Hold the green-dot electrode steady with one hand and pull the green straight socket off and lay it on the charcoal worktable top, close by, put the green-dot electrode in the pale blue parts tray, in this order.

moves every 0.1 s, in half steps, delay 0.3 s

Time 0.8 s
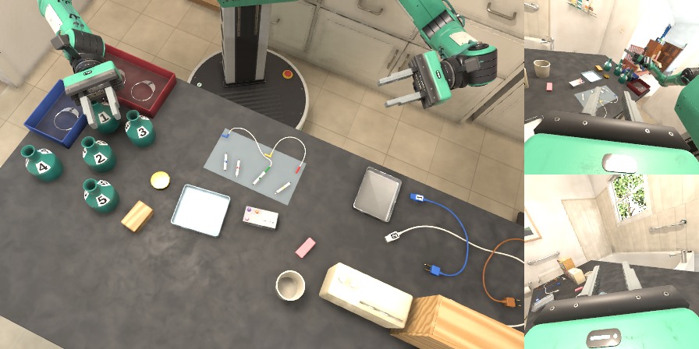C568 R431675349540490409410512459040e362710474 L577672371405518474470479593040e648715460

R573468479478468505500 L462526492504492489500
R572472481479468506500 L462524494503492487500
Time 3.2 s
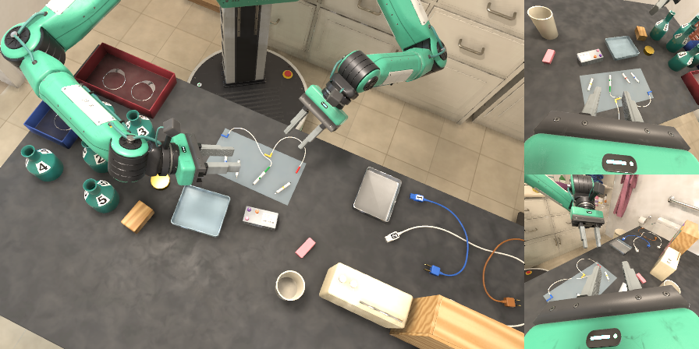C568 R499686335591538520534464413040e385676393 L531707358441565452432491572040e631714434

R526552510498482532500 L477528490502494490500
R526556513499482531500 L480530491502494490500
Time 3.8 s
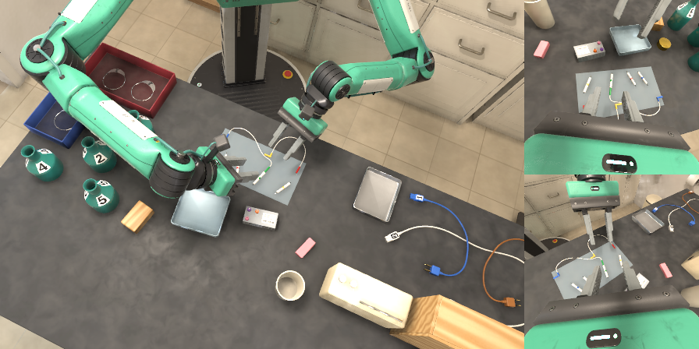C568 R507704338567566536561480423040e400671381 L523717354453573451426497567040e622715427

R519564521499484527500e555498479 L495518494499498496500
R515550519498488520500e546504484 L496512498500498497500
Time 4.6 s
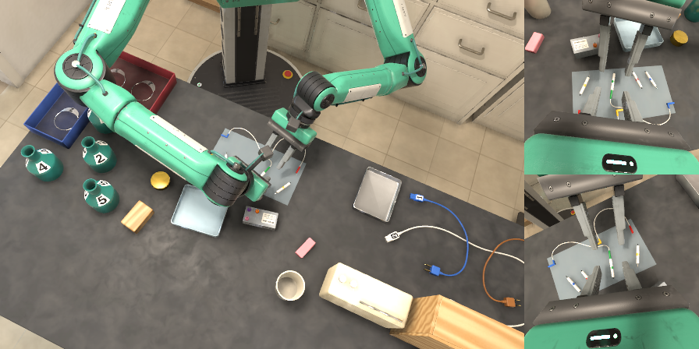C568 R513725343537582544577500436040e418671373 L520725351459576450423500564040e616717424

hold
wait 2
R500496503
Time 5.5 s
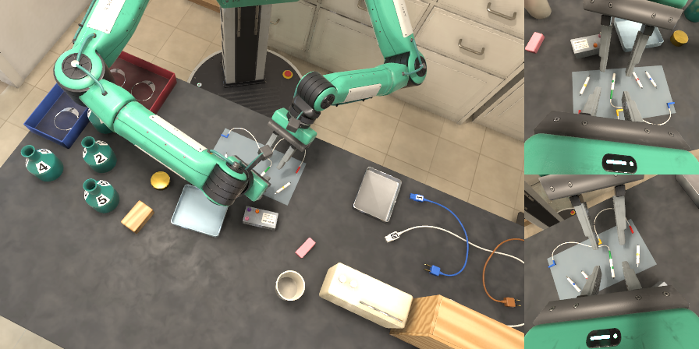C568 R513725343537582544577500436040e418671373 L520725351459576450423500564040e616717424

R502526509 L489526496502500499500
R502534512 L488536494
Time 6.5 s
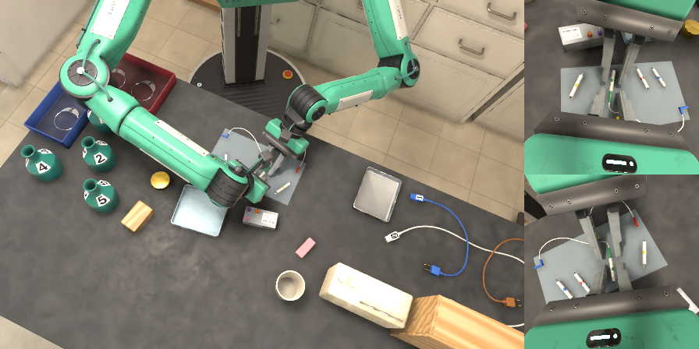C568 R514735345537582544577500436020e418676374 L517735350459577451423500564020e614721426

hold
R501498502500500500480
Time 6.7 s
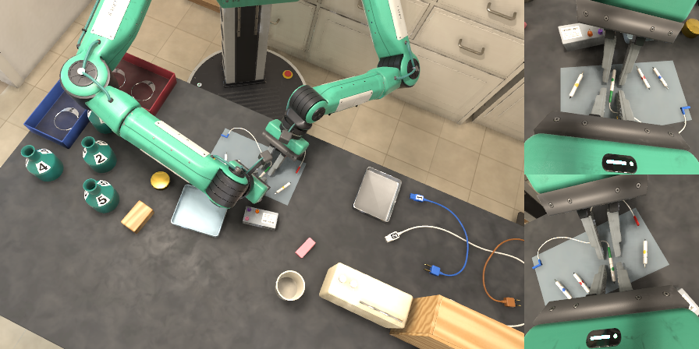C568 R514736345537582544577500436020e418676374 L517736350459577451423500564020e614722426

hold
hold
hold
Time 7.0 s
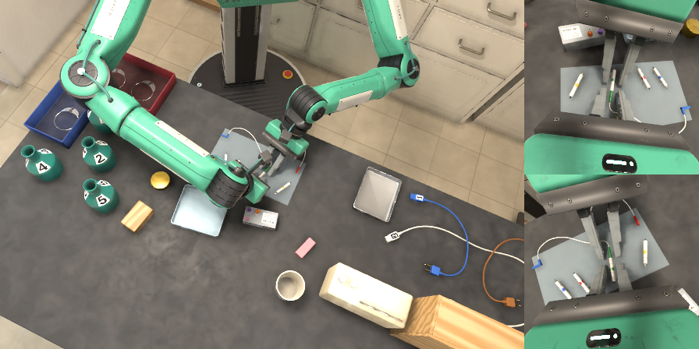C568 R514736345537582544577500436020e418676374 L517736350459576451423500564020e614722427

L500500503500502500480
hold
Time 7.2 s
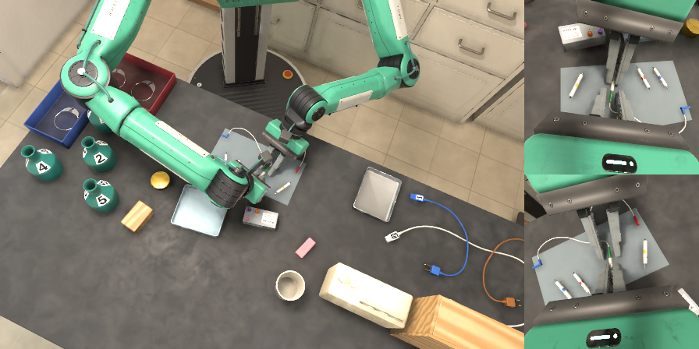C568 R514736345537582544577500436006e419676374 L517736350459576451423500564020e614722427

hold
hold
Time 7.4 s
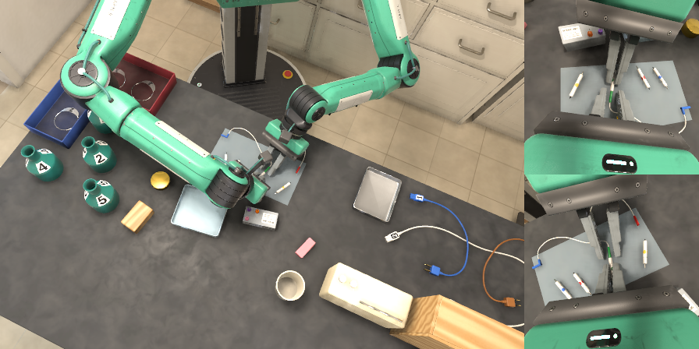C568 R514736345537582544577500436006e419676374 L517736350459576451423500564020e614722427

hold
L501500504
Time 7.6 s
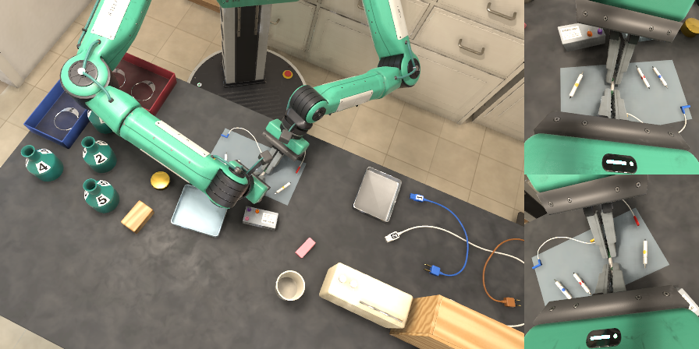C568 R514736345537582544577500436006e419676374 L517736350458576451424500565004e614722427

L503500507
R500498500500500500500 L508500514
L513500520
L518500522
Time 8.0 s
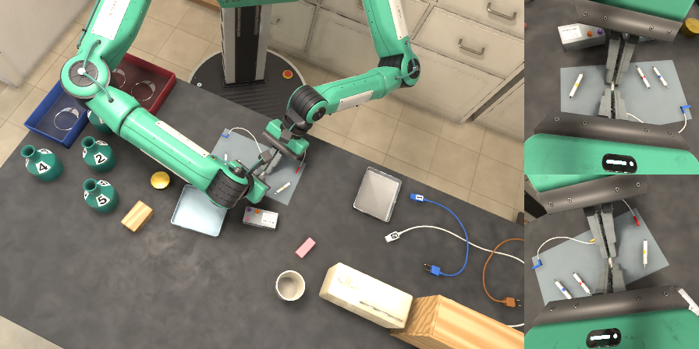C568 R514736345537582544577500436006e419676374 L517736350458576451424500565004e614722427

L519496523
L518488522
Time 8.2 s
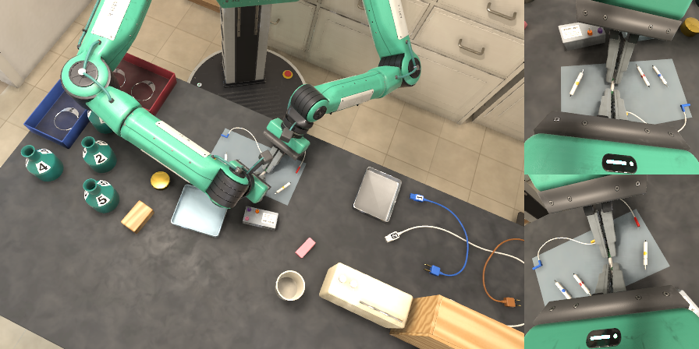C568 R514736345537582545577500436006e419676374 L518736351458576450424500565004e615722427

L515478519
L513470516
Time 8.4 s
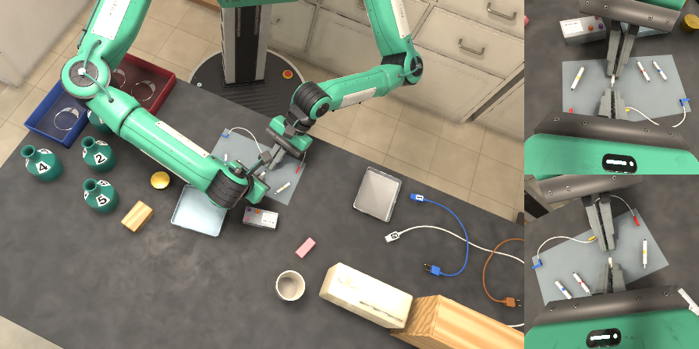C568 R514736345537582544577500436006e419676374 L520736353458576451424500565004e617722429

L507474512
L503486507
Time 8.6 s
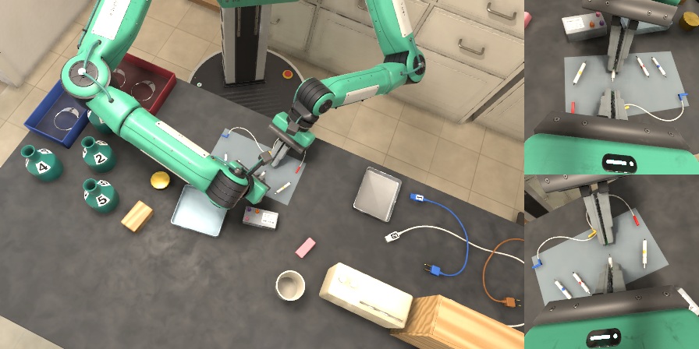C568 R514736345537582544577500436006e419676374 L522735355458577451424500565004e619722430

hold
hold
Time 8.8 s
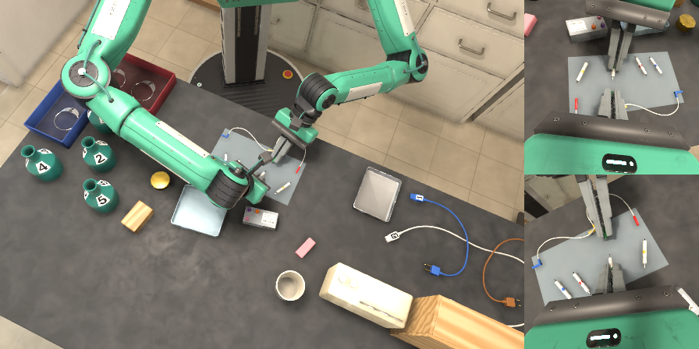C568 R514736345537582544577500436006e419676374 L523732356458576451424500565004e620721430

hold
hold
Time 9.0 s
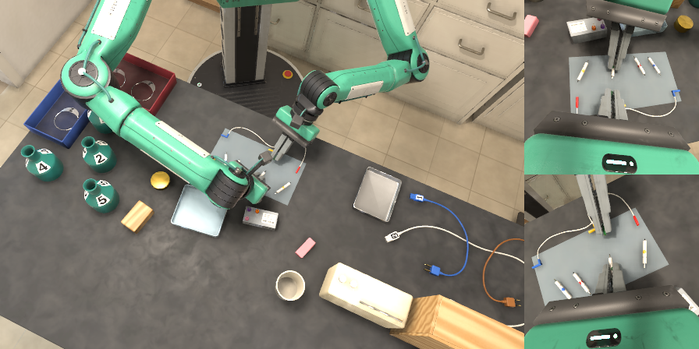C568 R514736345537582544577500436006e419676374 L523731357458577451424500565004e621720430

hold
L508498514500492500500
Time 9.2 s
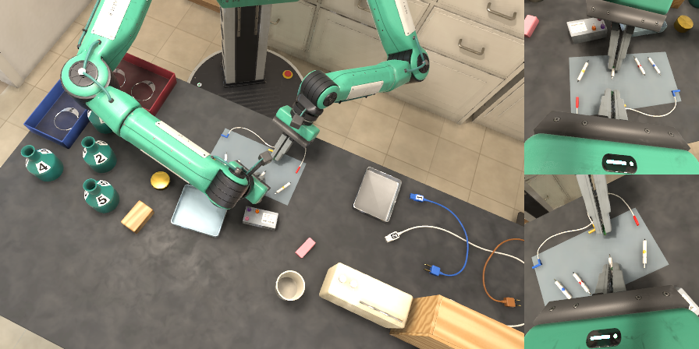C568 R514736345537582544577500436006e419676374 L523731357458577451424500565004e621720430

L520500528500486500500
L532502543500478500500
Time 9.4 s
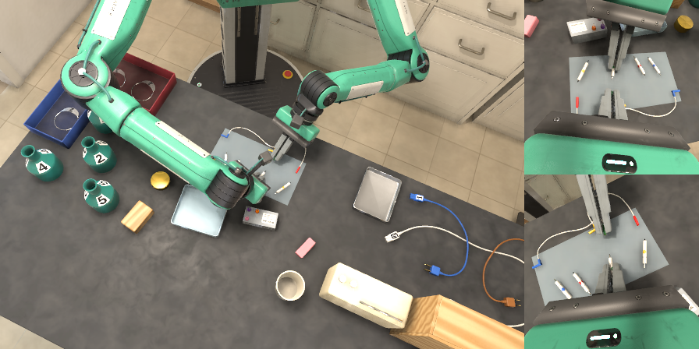C568 R514736345537582544577500436006e419676374 L523731357458577451424500565004e621720430

L537504550500474500500
L530514540500478500500
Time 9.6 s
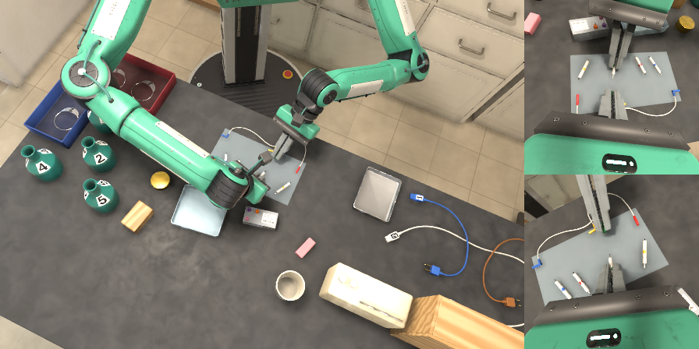C568 R514736345537582544577500436006e419676374 L524731359460577450421500562004e621721431

L519524523499486498500
L507526512499492498500
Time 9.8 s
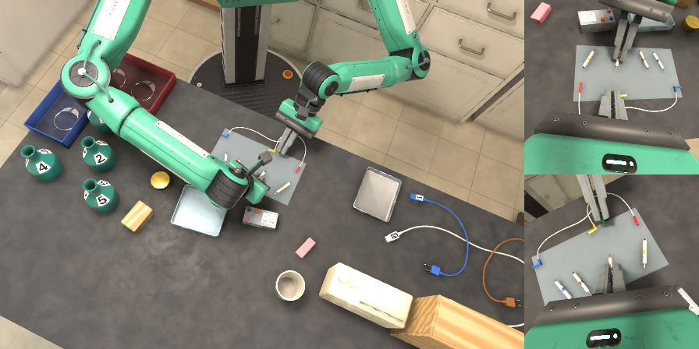C568 R514736345537582544577500436006e419676374 L528731364464576446416500555004e623722434

L502520506
hold
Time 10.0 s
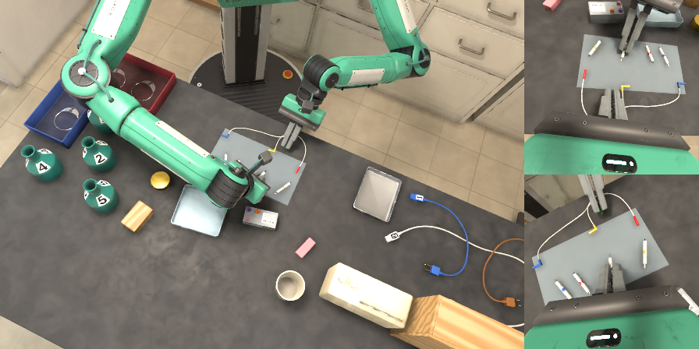C568 R514736345537582544577500436006e419676374 L531733367468576444413500549004e625724438

hold
hold
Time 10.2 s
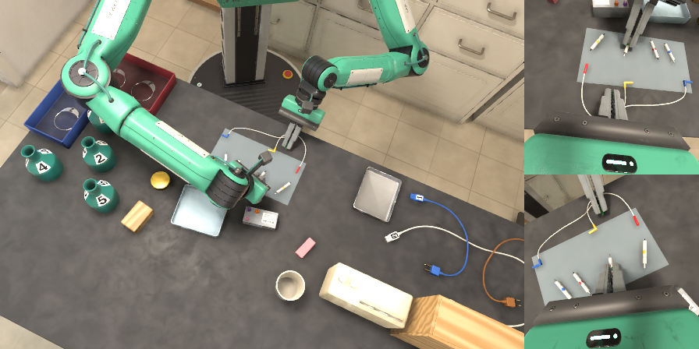C568 R514736345537582544577500436006e419676374 L532736368470576443412500547004e625726441

L498500501502500499514
hold
hold
